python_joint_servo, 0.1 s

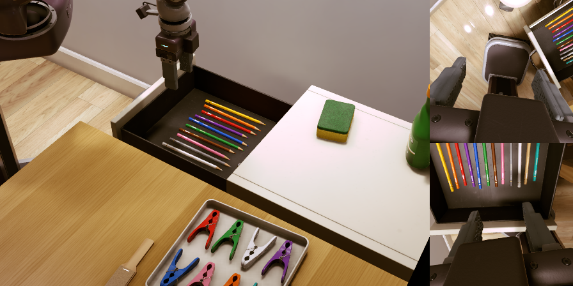R joints -2 34 20 120 -3 5 41, 359 -182 187, 0 0 -100, -60 -80 0, 58. L joints -12 12 15 104 0 49 12, 417 111 385, 0 0 -100, 0 -100 0, 94. Torso joints 657. Camera 235 -1323 1079, 13 71 -69, 98 -19 -1
right.servo_j([-0.027, 0.596, 0.352, 2.101, -0.044, 0.093, 0.712])
right.gripper.move(0.058)
left.servo_j([-0.214, 0.216, 0.258, 1.817, 0.004, 0.850, 0.211])
left.gripper.move(0.094)
torso.move(0.657)

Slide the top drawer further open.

right.servo_j([-0.141, 0.718, 0.365, 2.058, 0.092, -0.005, 0.795])
left.servo_j([-0.217, 0.217, 0.257, 1.816, -0.001, 0.852, 0.218])
